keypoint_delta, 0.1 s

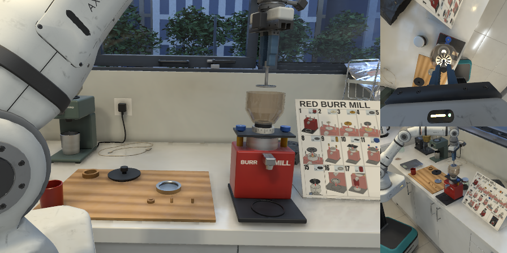R 198 -19 727, 0 100 1, 41 0 -91, 15. Base. Camera 1158, 0 21 98, 100 -2 0

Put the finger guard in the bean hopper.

R500505500503500493497500508 B500500500
